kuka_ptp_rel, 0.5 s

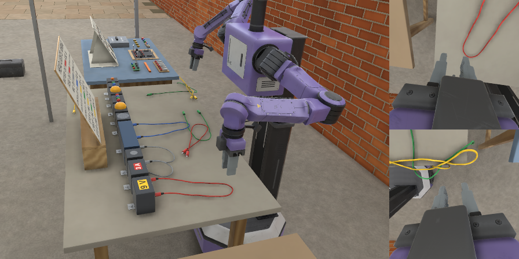R joints 49 146 87 127 -52 -49 -30, 159 -559 908, 18 5 -98, 17 -99 -2, 30. L joints 126 109 58 108 -60 -119 43, 358 549 948, 0 0 -100, 2 -100 0, 30. Torso joints 762. Base. Camera 744 1380 1569, -27 -84 -47, -96 28 5

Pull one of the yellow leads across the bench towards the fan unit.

R: PTP_REL {A1 0.44, A2 0.72, A3 -14.08, A4 -1.24, A5 25.72, A6 18.84, A7 -40.49}
R: GRIP(27.0)
L: PTP_REL {A1 -0.01, A2 -0.01, A3 0.08, A4 0.01, A5 0.08, A6 -0.10, A7 0.06}
